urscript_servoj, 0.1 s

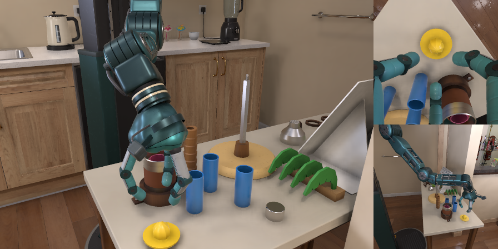R joints 50 35 59 30 -67 130, 463 -382 891, 0 0 -100, -100 9 0, 52, tips 0 -34 153, 30 17 153, -29 17 153. Torso joints 761. Base. Camera 795 -721 1202, -58 73 -37, 78 63 0
servoj([0.8767, 0.6147, 1.0352, 0.5158, -1.1689, 2.2705])
rq_move(166)
set_thumb([0.000, -0.034, 0.153])
set_index([0.030, 0.017, 0.153])
set_middle([-0.029, 0.017, 0.153])
set_torso([0.761])
set_base([0.000, 0.000, 0.0000])

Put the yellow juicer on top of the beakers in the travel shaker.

servoj([0.8765, 0.6127, 1.0596, 0.5113, -1.1864, 2.2810])
set_thumb([0.000, -0.035, 0.153])
set_index([0.030, 0.018, 0.153])
set_torso([0.737])
set_base([0.000, 0.000, -0.0006])
